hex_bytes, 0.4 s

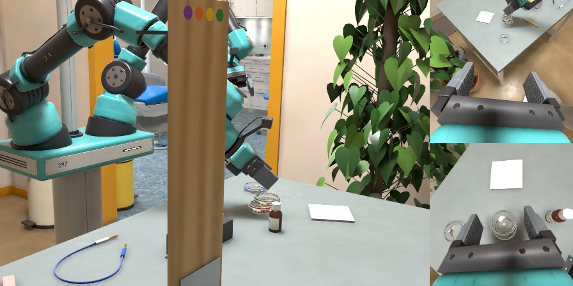R 133 329 1128, 76 65 4, 6 -1 -100, 79. L 72 179 1576, 19 54 -82, -98 18 -10, 94. Camera 420, 0 22 98, 100 -2 0

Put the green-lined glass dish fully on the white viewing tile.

7657DF76D8188067E4005801801801800800800000
